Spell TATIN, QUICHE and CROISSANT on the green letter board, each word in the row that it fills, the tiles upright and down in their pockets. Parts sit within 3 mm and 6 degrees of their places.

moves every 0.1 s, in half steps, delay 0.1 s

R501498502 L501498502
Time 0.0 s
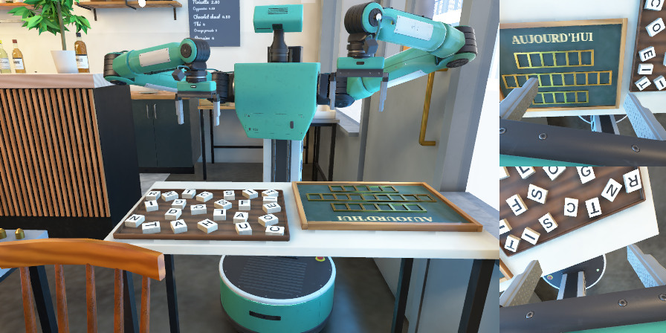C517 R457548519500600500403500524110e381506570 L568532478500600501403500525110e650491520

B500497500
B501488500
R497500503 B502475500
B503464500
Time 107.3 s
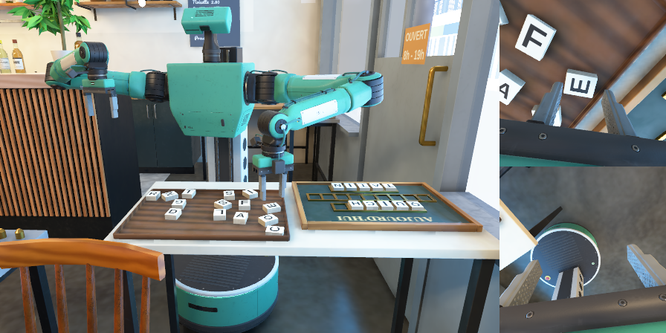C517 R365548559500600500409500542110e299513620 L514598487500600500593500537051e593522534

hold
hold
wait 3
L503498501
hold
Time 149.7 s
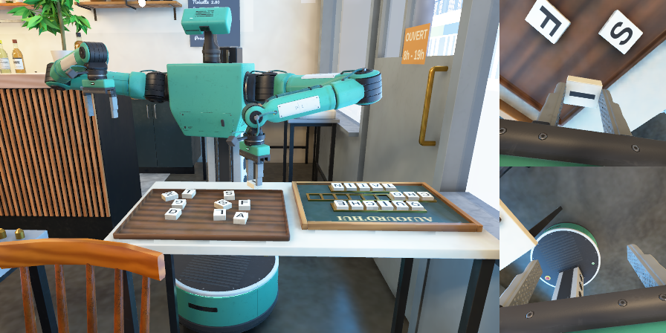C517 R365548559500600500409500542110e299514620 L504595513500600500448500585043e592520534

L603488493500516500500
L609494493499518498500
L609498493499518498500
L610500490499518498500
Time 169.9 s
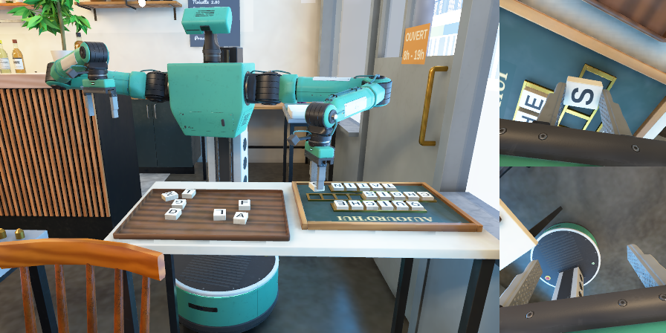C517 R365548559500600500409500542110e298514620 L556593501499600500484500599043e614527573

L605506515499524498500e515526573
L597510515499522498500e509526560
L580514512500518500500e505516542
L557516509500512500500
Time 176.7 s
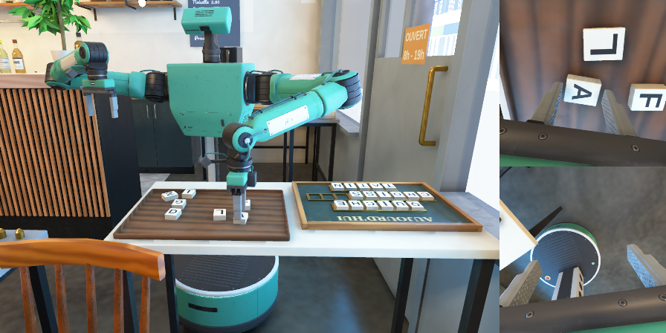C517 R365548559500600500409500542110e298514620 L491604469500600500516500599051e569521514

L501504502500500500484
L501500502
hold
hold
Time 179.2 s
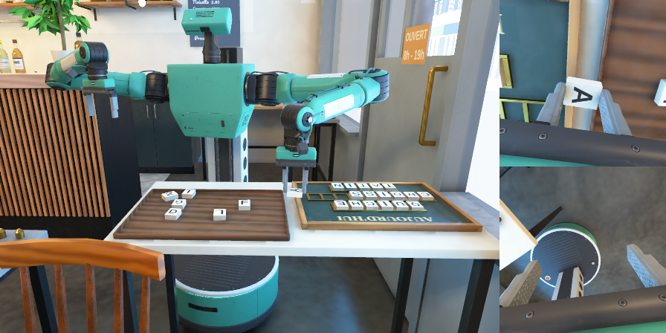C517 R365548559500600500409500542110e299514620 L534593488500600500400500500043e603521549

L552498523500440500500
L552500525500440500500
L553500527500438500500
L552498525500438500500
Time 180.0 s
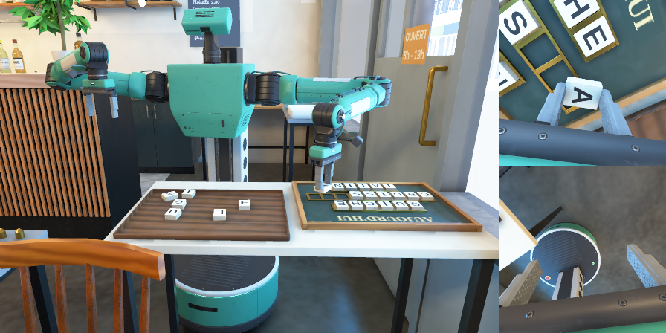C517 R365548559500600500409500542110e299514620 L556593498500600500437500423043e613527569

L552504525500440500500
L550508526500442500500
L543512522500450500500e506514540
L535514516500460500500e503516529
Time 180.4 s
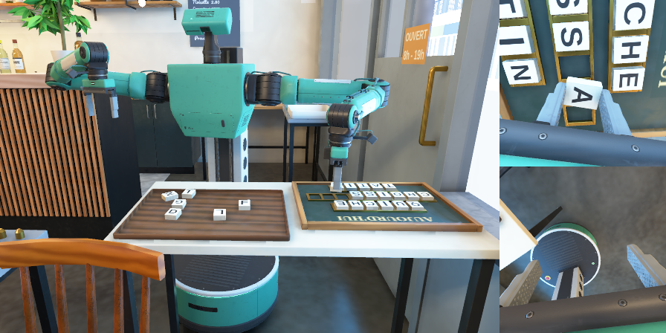C517 R365548559500600500409500542110e299514620 L567595503500600500477500403043e616530580

L522514510500472500500
L513512506500484500500
hold
L501500504
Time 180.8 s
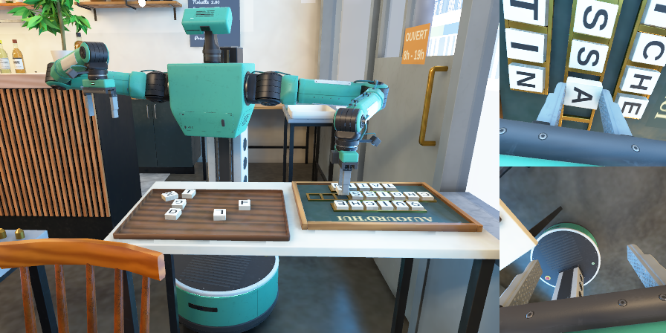C517 R365548559500600500409500542110e299514620 L572598504500600500496500400043e617532585

hold
hold
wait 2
L496498501
hold
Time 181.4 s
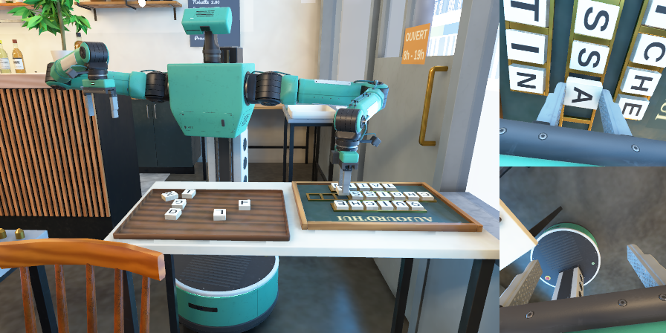C517 R365548559500600500409500542110e299514620 L572598504500600500495500400043e617532585

hold
L499496503500498500500
hold
hold
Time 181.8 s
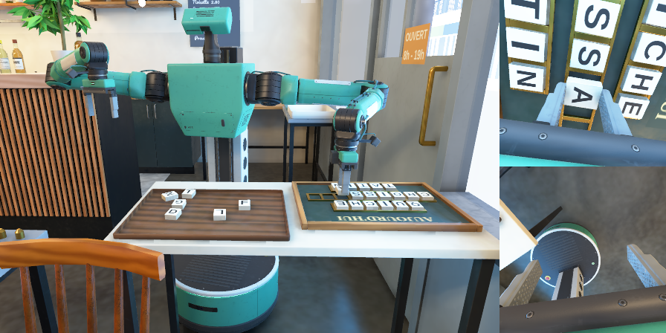C517 R365548559500600500409500542110e299514620 L571598504500600500496500400043e617532585

L503504501
L504510501
L503514501
L501514502
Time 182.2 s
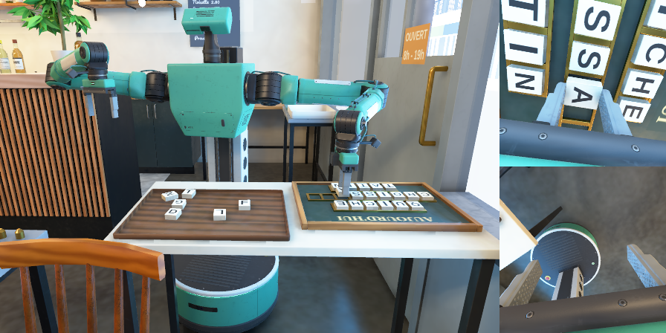C517 R365548559500600500409500542110e299514620 L572600504500600501496501400043e617532585

L499512503
L499510503
L501506502
hold
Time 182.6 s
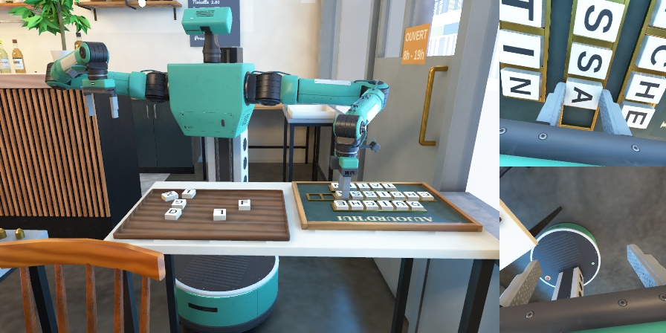C517 R365548559500600500409500542110e299514620 L572603504500600500496500400043e617532585

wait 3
L501500502
hold
hold
L501500502500500500510
L501500502500500500508
hold
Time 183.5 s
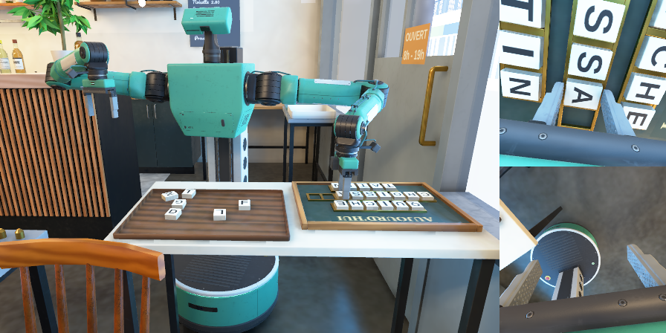C517 R365548559500600500409500542110e299514620 L572603504500600501496501400052e617532585

hold
L499490503
L499474503
L494468502
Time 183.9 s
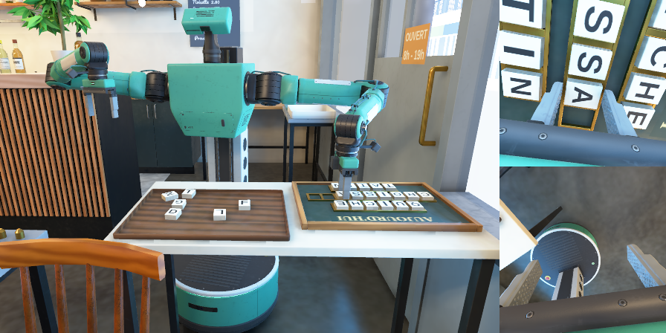C517 R365548559500600500409500542110e299514620 L572601504500600501496501400051e617532585

L484470501498504501500
L463476501498508501500
L438480503500512500500
L415484504501516497500
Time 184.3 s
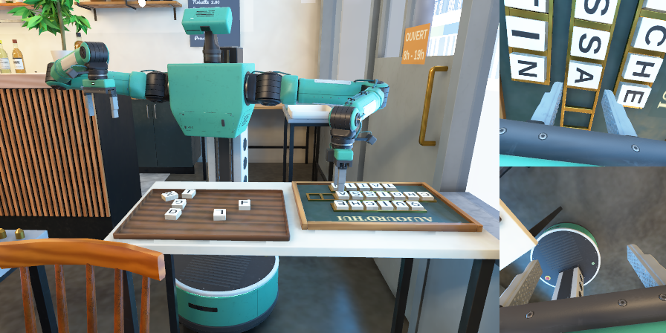C517 R365548559500600500409500542110e299514620 L564596505500600500491500400051e616531581

L396490504500518500500
L386494505500520500500
L384496505500522500500
L384498503501524502500
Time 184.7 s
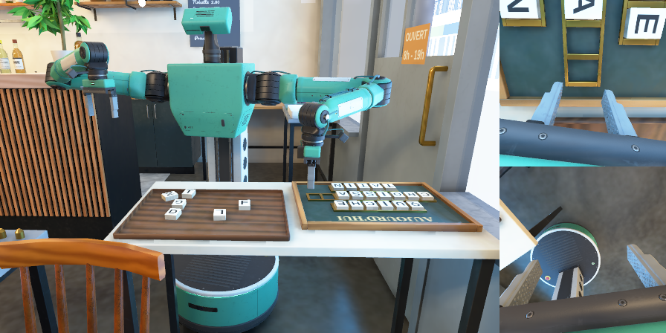C517 R365548559500600500409500542110e299514620 L540594506501600500475500403051e611526564

L384498503501522502500e451468398
L382498506498522501500e439464394
L382496506498522501500e431472396
L384498505501522502500e422476399
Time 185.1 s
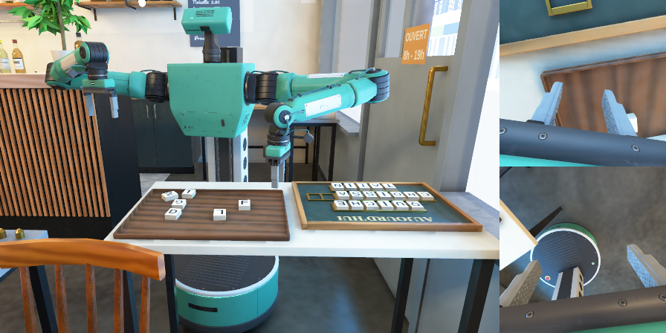C517 R365548559500600500409500542110e299514620 L514594507501600500459500409051e598519541

L385498503501522502500e413480404
L384496503501522502500e404482409
L384498505500522500500e402484416
L384498505498522501500e396488424
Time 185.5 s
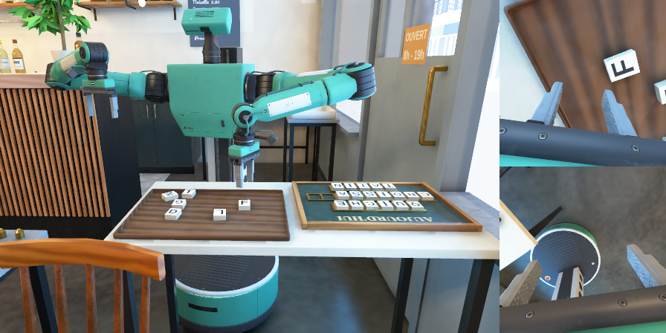C517 R365548559500600500409500542110e299514620 L488594507501600500444501417051e576514520

L384498505499522503500e393496433
L386498505501522502500e391498442
L386498505501522502500e386498450
L384500505501522502500
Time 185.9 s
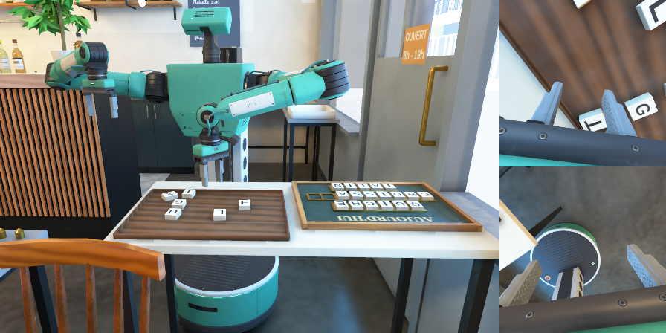C517 R365548559500600500409500542110e299514620 L462594509500600500431501428051e551513507

L386504505498522501500
L396508504498520501500
L417514503501516502500e415514485
L440514502499512503500
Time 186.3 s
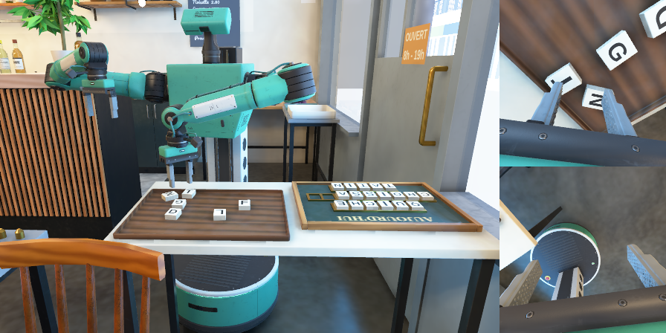C517 R364548559500600500409500542110e299514620 L441596509501600500421501438051e532515502

L465512501499508503500
L482508502
hold
hold
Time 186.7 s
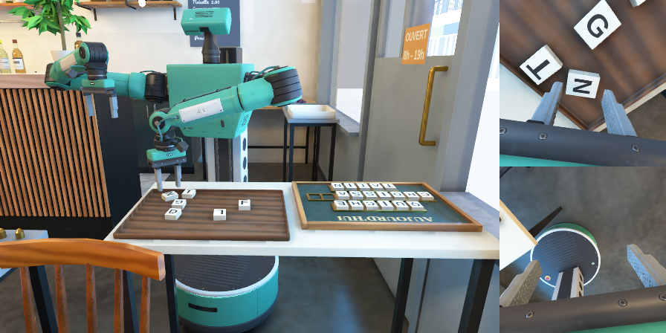C517 R365548559500600500409500542110e299514620 L433599510500600500418500442051e523517501

hold
hold
hold
L504498499
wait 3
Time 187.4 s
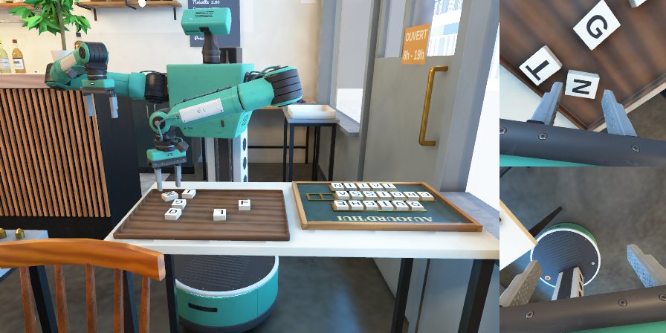C517 R365548559500600500409500542110e299514620 L433599509500600500419500442051e523517501

L503512503
L503524503
L503526501
L503522501
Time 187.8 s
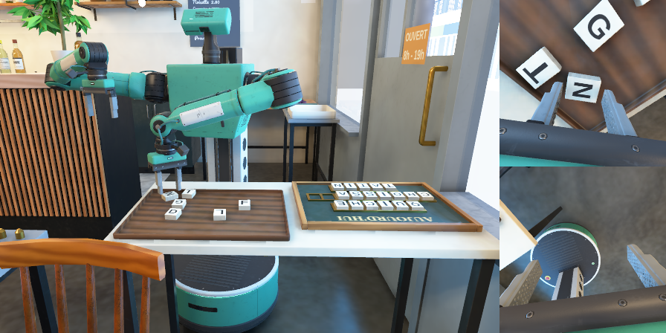C517 R365548559500600500409500542110e299514620 L433603509500600500419500442051e522520501

L503514503
L503506501500500500484
hold
hold
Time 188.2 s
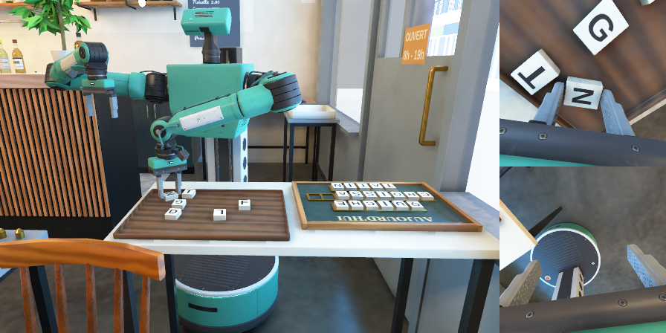C517 R365548559500600500409500542110e299514620 L433605510500600500419500442043e522521501

hold
L503496501
L503480501498500501491
L505464503e501478502
L513460502500498500500e511474503
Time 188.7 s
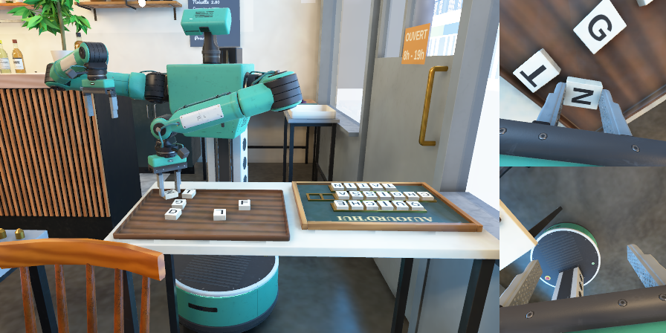C517 R365548559500600500409500542110e299514620 L434602510500600500419499442043e522520501

L528464502502496499500
L552470498500490500500
L575476499500484500500
L598482498500480500500e597484520
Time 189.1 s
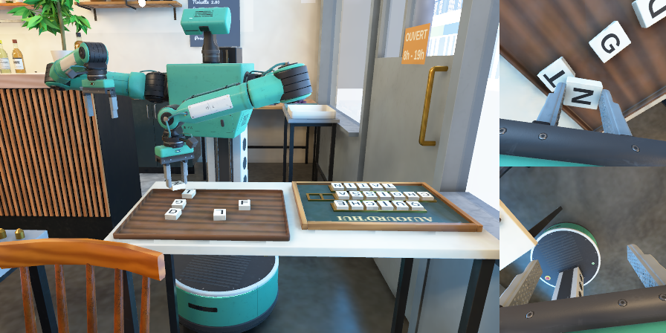C517 R365548559500600500409500542110e299514620 L444595509500600500423500436043e534515503

L613488498500478500500e608488529
L617494498500476500500e610498536
L619498498500476500500e615502545
L619498498502476499500e609506553
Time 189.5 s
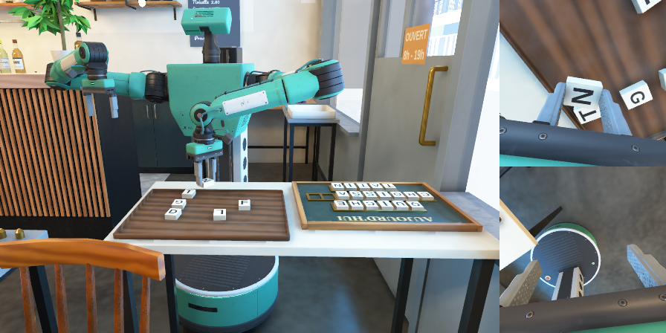C517 R365548559500600500409500542110e299514620 L469593508499600499436499423043e560513511

L621500499501476497500e612510563
L617500498499476498500e602510568
L619498498499476498500e603512579
L619498498500476500500e595518587
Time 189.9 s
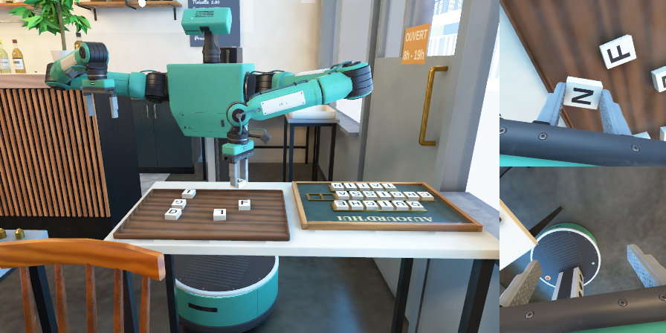C517 R365548559500600500409500542110e299514620 L493593507500600499449499414043e579515522

L619500498500476500500e589520594
L619500498499476498500
L619498498501476497500
L619498498501476497500
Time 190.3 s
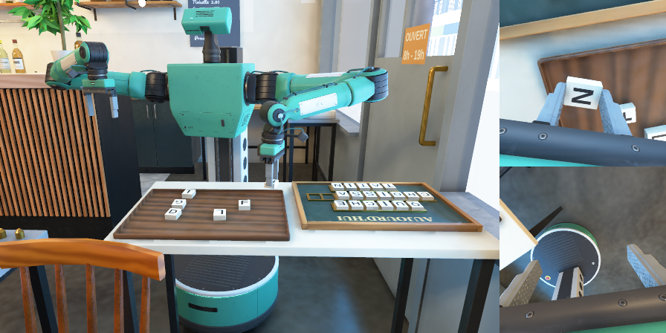C517 R365548559500600500409500542110e299514620 L519593506499600499466499406043e600519543

L617498498500476500500
L619504498500476500500
L615508499499476498500
L598512498499480498500
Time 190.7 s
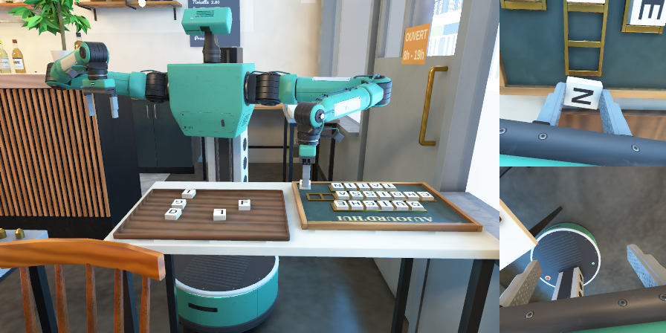C517 R365548559500600500409500542110e299514620 L545594505499600500484500401043e612526566

L575516499499484498500
L550516499499490498500
L529512499500494500500
L515506501
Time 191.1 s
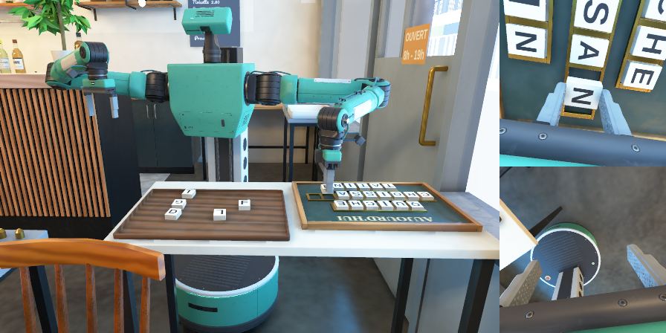C517 R365548559500600500409500542110e299514620 L560598505500600500495500400043e616529578

hold
L499496503499500498500
hold
hold
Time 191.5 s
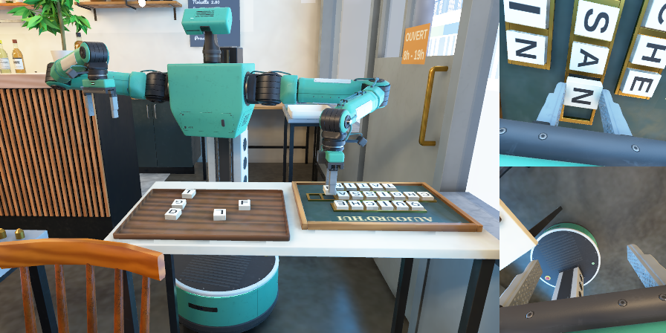C517 R365548559500600500409500542110e299514620 L561598505500600500496500400043e616530580

hold
hold
L497498503
L496498501
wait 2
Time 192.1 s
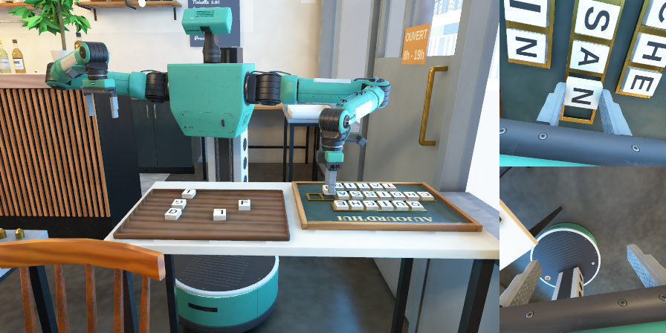C517 R365548559500600500409500542110e299514620 L561598505500600500496500400043e616530579

hold
L501504502
L501510502
L501514502
L499516503
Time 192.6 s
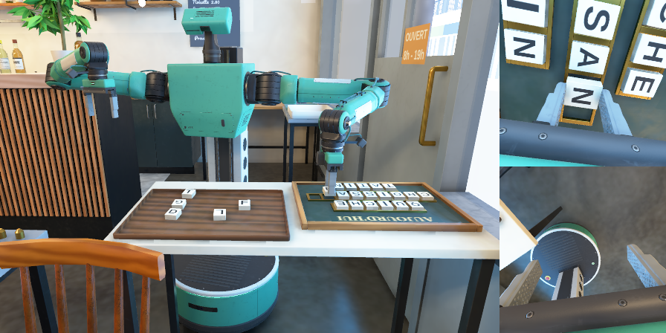C517 R365548559500600500409500542110e299514620 L561600505500600500496500400043e616529579

L499514503
L501512502
hold
hold
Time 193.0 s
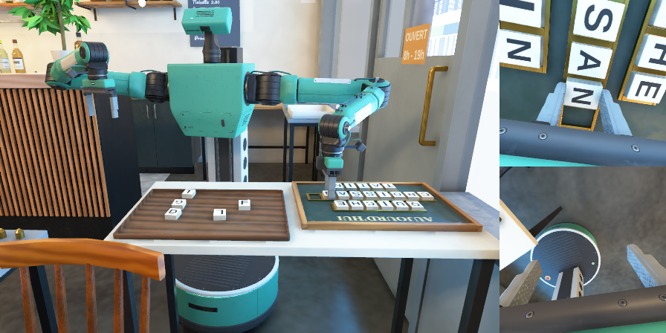C517 R365548559500600500409500542110e299514620 L561603505500600500496500400043e616529578

hold
hold
L499500503500500500510
L499500503500498500508
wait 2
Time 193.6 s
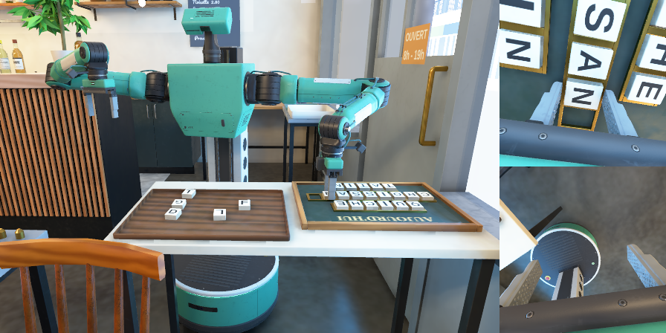C517 R365548559500600500409500542110e299514620 L561603505500600500497500400051e616529578

L501490502
L501474502e500506506
L496466501498504501500e499506504
L489470504500510500500e499502496
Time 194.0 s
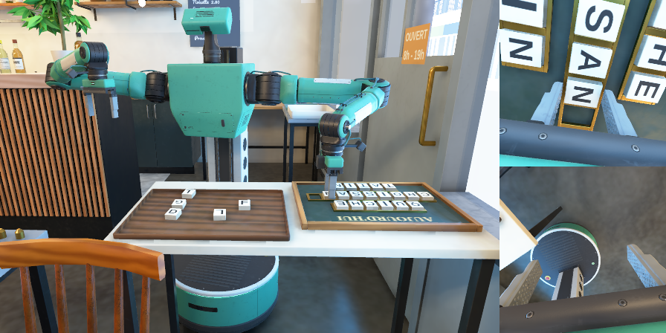C517 R365548559500600500409500542110e299514620 L561600505500600500496500400051e616530579

L476476503500520500500
L461482504500532500500
L445484505500542500500
L433488507500554500500
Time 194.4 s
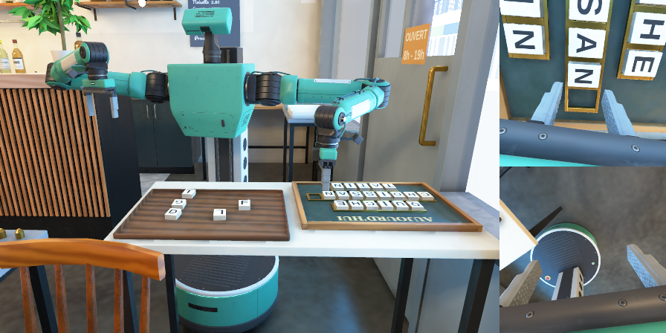C517 R365548559500600500409500542110e299514620 L556596505500600500481500402051e615530577

L427494507500558500500
L425496507500560500500
L425498507500560500500
L425498507500562500500e471474436
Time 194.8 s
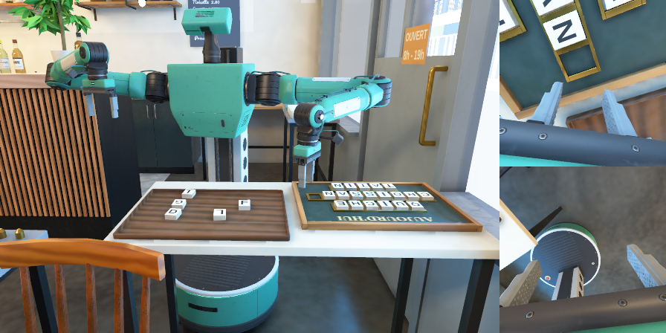C517 R365548559500600500409500542110e299514620 L538594507500600500437500422051e610526562

L427498508500560500500
L427496507500560500500
L425500507500560500500
L425498507500560500500
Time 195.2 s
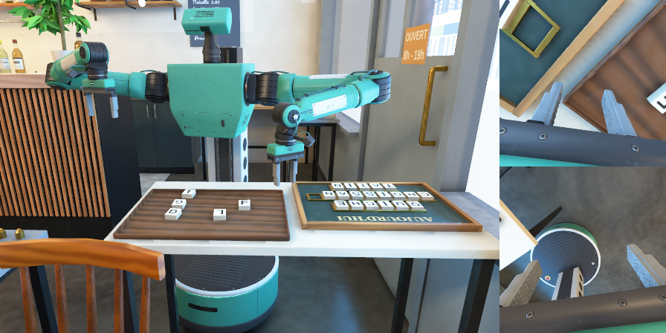C517 R365548559500600500409500542110e299514620 L524594508500600500411500455051e605521551

L427498507500560500500
L427498508501560502500e446482435
L427498508501560502500e442480437
L427498507498560501500
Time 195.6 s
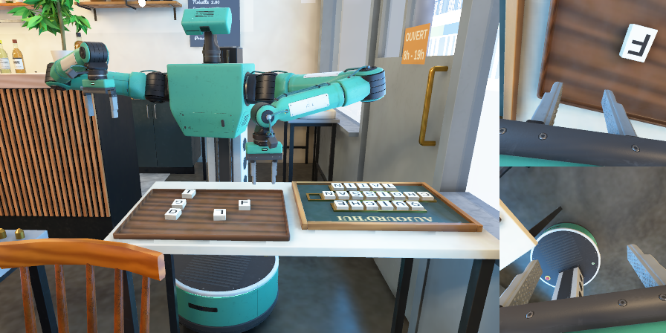C517 R365548559500600500409500542110e299514620 L505594510500600501400500506051e591517532

L425498507498560501500
L427498508500560500500
L427498507500560500500
L427500507500560500500e425488448
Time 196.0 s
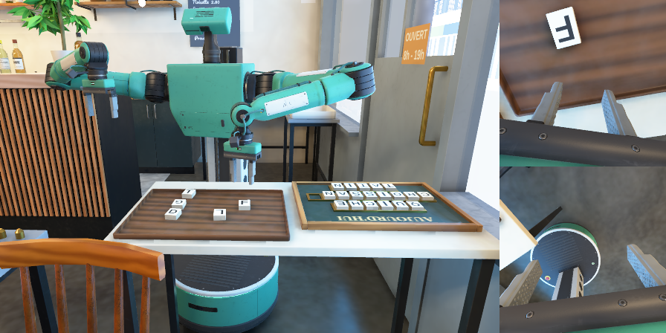C517 R365548559500600500409500542110e299514620 L488594511500600500414500551051e576515520

L427498508501560502500
L427496508501560502500
L428498506500558500500
L427498507498560501500
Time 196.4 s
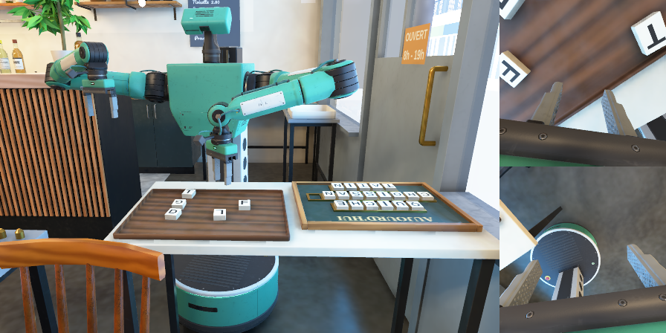C517 R365548559500600500409500542110e299514620 L474594512500600501441499581051e564513512

L427502508498560501500e425498469
L429506508500560500500e420496473
L435508506500554500500
L445512505500546500500
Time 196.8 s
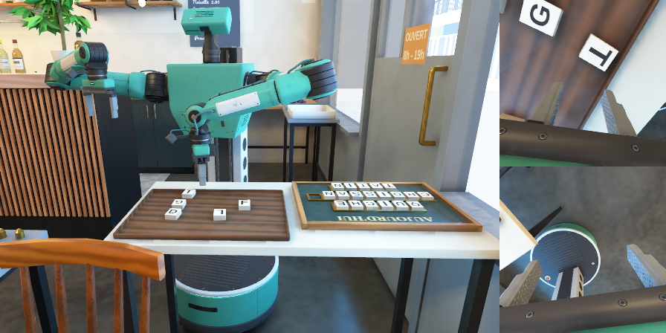C517 R365548559500600500409500542110e299514620 L457595514500600501485500599051e546513505

L461514504499534503500
L478514503499520503500
L490508503500510500500
hold
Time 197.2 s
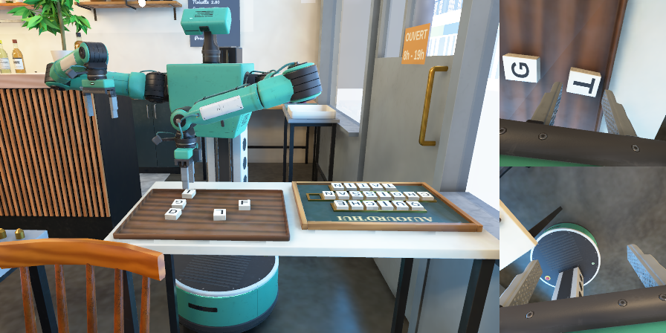C517 R365548559500600500409500542110e299514620 L448598515500600500512500599051e536515503

L501500502
hold
hold
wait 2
L504498501
